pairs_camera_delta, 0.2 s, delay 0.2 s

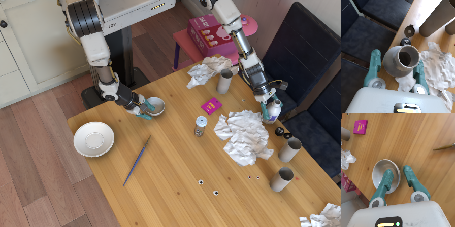R -82 -4 1288, 64 42 65, -32 91 -27, 22. L 399 -12 1298, 47 82 31, -71 57 -42, 72. Camera 1121, 6 -54 -84

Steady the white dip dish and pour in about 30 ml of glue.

R: position x=+4 y=+2 z=+3 rotation rx=-0.1 ry=+0.0 rz=+0.0 | L: position x=+4 y=+7 z=+2 rotation rx=-0.1 ry=+0.1 rz=-0.1
